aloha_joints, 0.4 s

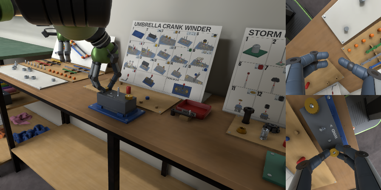R joints -48 1 88 -37 -75 -108, 407 49 73, 0 1 -100, -95 32 1, 12, tips 0 -15 144, 12 13 145, -12 15 145. L joints 9 -7 103 -25 -65 -139, 460 327 109, -1 0 -100, 70 72 -1, 22, tips 0 20 130, 12 -19 131, -12 -19 130. Torso joints 720. Base. Camera -50 -405 302, 78 51 -37, 56 -83 5
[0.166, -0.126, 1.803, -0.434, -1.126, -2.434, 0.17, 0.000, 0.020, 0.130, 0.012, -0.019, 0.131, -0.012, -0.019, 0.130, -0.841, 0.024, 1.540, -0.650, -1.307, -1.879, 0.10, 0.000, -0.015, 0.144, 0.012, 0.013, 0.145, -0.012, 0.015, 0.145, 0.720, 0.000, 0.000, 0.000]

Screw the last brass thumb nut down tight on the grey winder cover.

[0.166, -0.126, 1.803, -0.434, -1.126, -2.434, 0.17, 0.000, 0.020, 0.130, 0.012, -0.019, 0.131, -0.012, -0.019, 0.131, -0.840, 0.193, 1.333, -0.632, -1.833, -1.167, 0.00, 0.000, -0.005, 0.140, 0.012, 0.007, 0.142, -0.012, 0.007, 0.142, 0.720, 0.000, 0.000, 0.000]
